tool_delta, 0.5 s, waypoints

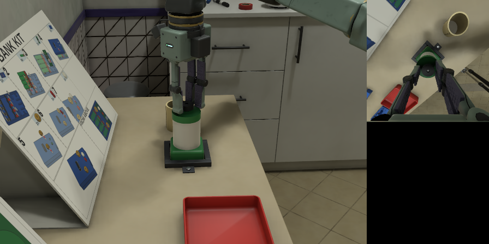R 4 346 787, 0 100 0, 70 0 71, 35. Camera 474, 0 45 89, 100 1 0

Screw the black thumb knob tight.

R500501500500501373500
